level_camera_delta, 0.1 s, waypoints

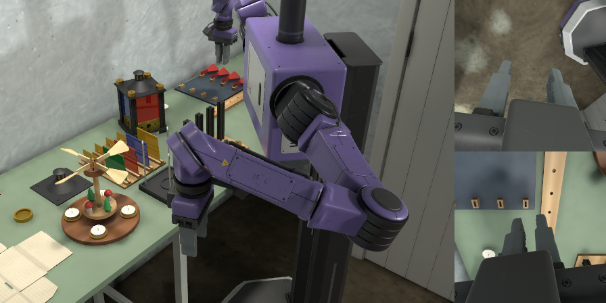R -2 818 1844, 0 100 -1, 89 0 -45, 16. L -50 716 775, 0 100 0, 29 0 96, 46. Base. Camera 986, 1 55 83, 100 -2 0

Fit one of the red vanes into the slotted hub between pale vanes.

R553551579501518500500 L500500500500498500500 B500500501
